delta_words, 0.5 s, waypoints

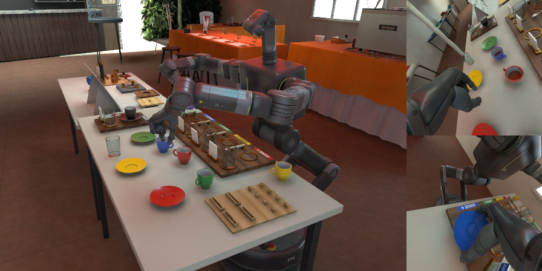R -70 541 1623, 4 100 -1, 91 -4 -41, 96, tips 14 -16 121, 21 110 122, 4 108 125, -12 105 121, -28 101 103. L -124 468 1019, 0 100 0, 75 0 -66, 8, tips 15 -30 125, 15 -63 126, 6 -44 74, -10 -40 66, -22 -39 60. Base. Camera 622, 1 40 91, 100 -1 0

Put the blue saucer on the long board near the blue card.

R right 45 down 20 near 55 ccw 22 close 1t498510502i500490503m500493501r501495501 L near 1 tipaway 0t500500500i500500500m500500499r500500500l500500500 B500500500
